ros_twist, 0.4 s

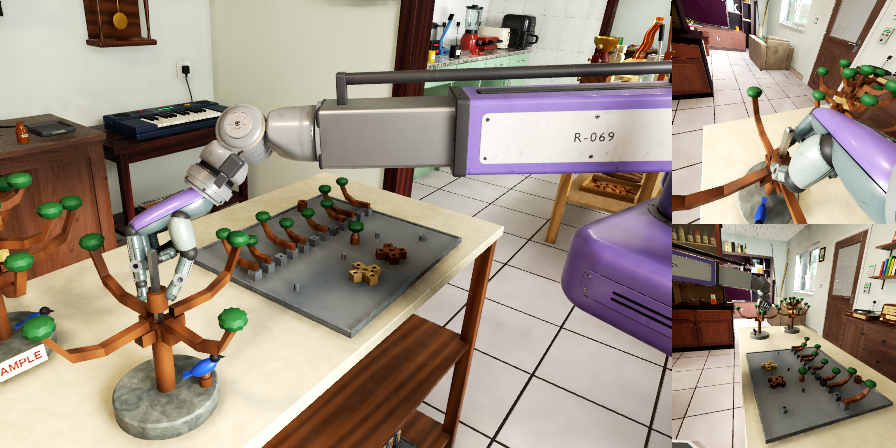R 426 614 180, -39 21 -90, 46 89 1, 2, tips 15 32 122, 15 64 123, 7 33 70, -8 29 64, -17 31 57. Base. Camera -132 765 531, 72 -55 -42, -59 -81 5

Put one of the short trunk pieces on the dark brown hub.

twist: {linear: {x: 0.001, y: -0.001, z: -0.035}, angular: {x: 0.00, y: 0.00, z: 0.00}}
gripper: {position: 0.000}
thumb: {thumb_x: 0.000, thumb_y: -0.021, thumb_z: 0.008}
index: {index_x: -0.005, index_y: 0.022, index_z: 0.008}
middle: {middle_x: 0.000, middle_y: 0.000, middle_z: 0.000}
ring: {ring_x: 0.000, ring_y: 0.000, ring_z: 0.000}
little: {little_x: 0.000, little_y: 0.000, little_z: 0.000}
cmd_vel: {linear: {x: 0.000, y: 0.000}, angular: {z: 0.000}}
